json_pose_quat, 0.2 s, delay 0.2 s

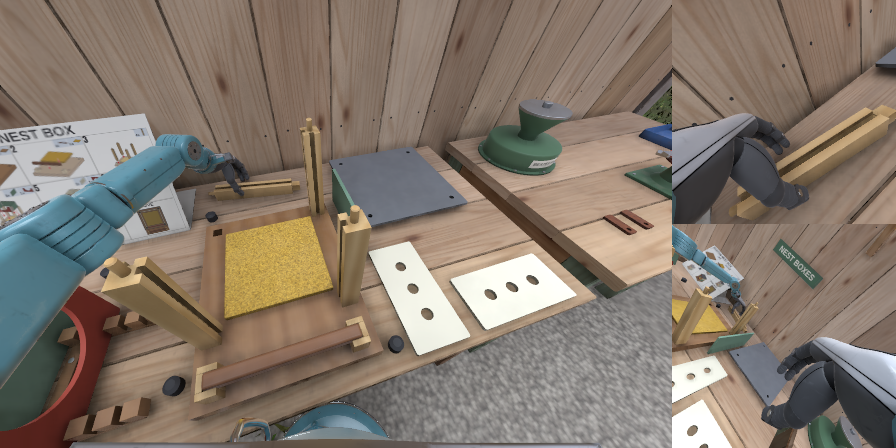R 356 -401 371, 20 14 -97, 80 55 25, 51, tips 15 14 124, 24 79 126, 6 80 125. L 729 297 43, 4 -26 -96, -99 -15 0, 59, tips 15 -10 124, 24 -84 125, 7 -84 125. Base. Head 0 48. Camera 153 0 494, 67 0 -74, 0 -100 0
{"right": {"position": [0.356, -0.401, 0.371], "rotation": [0.058, 0.462, 0.878, 0.110], "gripper": 0.051, "thumb": [0.015, 0.014, 0.124], "index": [0.024, 0.079, 0.126], "middle": [0.006, 0.080, 0.125]}, "left": {"position": [0.729, 0.297, 0.043], "rotation": [0.085, 0.751, -0.647, 0.102], "gripper": 0.059, "thumb": [0.015, -0.010, 0.124], "index": [0.024, -0.084, 0.125], "middle": [0.007, -0.084, 0.125]}, "base": [0.000, 0.000, 0.000], "head": [0.001, 0.838]}

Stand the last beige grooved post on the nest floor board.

{"right": {"thumb": [0.015, 0.013, 0.124], "index": [0.024, 0.080, 0.126], "middle": [0.006, 0.079, 0.126]}, "left": {"position": [0.730, 0.293, 0.024], "rotation": [0.084, 0.752, -0.646, 0.102], "gripper": 0.060, "middle": [0.007, -0.083, 0.125]}}
